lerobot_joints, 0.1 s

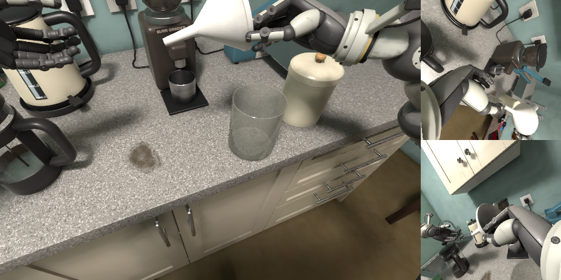R joints 36 53 -4 133 -89 39 -124, 515 -116 261, -3 97 -22, 96 9 27, 0, tips 14 29 105, 22 40 105, 4 40 104, -11 44 103, -23 40 92. L joints 126 75 -92 129 -77 44 -38, 543 126 278, 23 -97 -7, -50 -18 84, 44, tips 13 -11 104, 18 -67 105, 3 -68 106, -10 -68 102, -23 -70 92. Torso joints 206. Camera 227 -13 389, 64 -10 -76, -16 -99 0
{"right_j1.pos": 36.2, "right_j2.pos": 52.6, "right_j3.pos": -3.7, "right_j4.pos": 133.3, "right_j5.pos": -89.2, "right_j6.pos": 38.6, "right_j7.pos": -124.3, "right_grip.pos": 0, "right_thumb_x.pos": 13.9, "right_thumb_y.pos": 29.4, "right_thumb_z.pos": 104.8, "right_index_x.pos": 21.8, "right_index_y.pos": 39.7, "right_index_z.pos": 104.8, "right_middle_x.pos": 4.1, "right_middle_y.pos": 40.4, "right_middle_z.pos": 104.3, "right_ring_x.pos": -10.6, "right_ring_y.pos": 44.0, "right_ring_z.pos": 102.8, "right_little_x.pos": -22.7, "right_little_y.pos": 39.8, "right_little_z.pos": 91.9, "left_j1.pos": 126.4, "left_j2.pos": 74.9, "left_j3.pos": -91.8, "left_j4.pos": 129.1, "left_j5.pos": -77.2, "left_j6.pos": 44.0, "left_j7.pos": -38.1, "left_grip.pos": 55, "left_thumb_x.pos": 12.5, "left_thumb_y.pos": -10.6, "left_thumb_z.pos": 104.0, "left_index_x.pos": 17.8, "left_index_y.pos": -67.3, "left_index_z.pos": 105.0, "left_middle_x.pos": 3.5, "left_middle_y.pos": -67.7, "left_middle_z.pos": 105.6, "left_ring_x.pos": -10.5, "left_ring_y.pos": -67.8, "left_ring_z.pos": 102.3, "left_little_x.pos": -22.6, "left_little_y.pos": -69.6, "left_little_z.pos": 92.2, "t1.pos": 205.6}

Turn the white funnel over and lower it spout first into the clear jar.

{"right_j1.pos": 39.8, "right_j2.pos": 55.9, "right_j3.pos": -3.6, "right_j4.pos": 132.3, "right_j5.pos": -85.0, "right_j6.pos": 43.7, "right_j7.pos": -130.6, "right_grip.pos": 1, "right_thumb_x.pos": 14.4, "right_thumb_y.pos": 49.3, "right_thumb_z.pos": 97.2, "right_index_x.pos": 16.1, "right_index_y.pos": 29.5, "right_index_z.pos": 100.4, "right_middle_x.pos": 3.4, "right_middle_y.pos": 37.8, "right_middle_z.pos": 103.2, "right_ring_x.pos": -10.5, "right_ring_y.pos": 40.1, "right_ring_z.pos": 100.6, "right_little_x.pos": -22.6, "right_little_y.pos": 39.8, "right_little_z.pos": 91.9, "left_j1.pos": 126.2, "left_j2.pos": 75.6, "left_j3.pos": -91.6, "left_j4.pos": 129.0, "left_j5.pos": -76.3, "left_j6.pos": 44.3, "left_j7.pos": -39.2, "left_grip.pos": 56, "left_thumb_x.pos": 12.6, "left_thumb_y.pos": -10.5, "left_thumb_z.pos": 104.0, "left_index_x.pos": 17.9, "left_index_y.pos": -67.4, "left_index_z.pos": 105.0, "left_middle_x.pos": 3.5, "left_middle_y.pos": -67.7, "left_middle_z.pos": 105.6, "left_ring_x.pos": -10.4, "left_ring_y.pos": -68.0, "left_ring_z.pos": 102.3, "left_little_x.pos": -22.6, "left_little_y.pos": -69.6, "left_little_z.pos": 92.2, "t1.pos": 205.6}
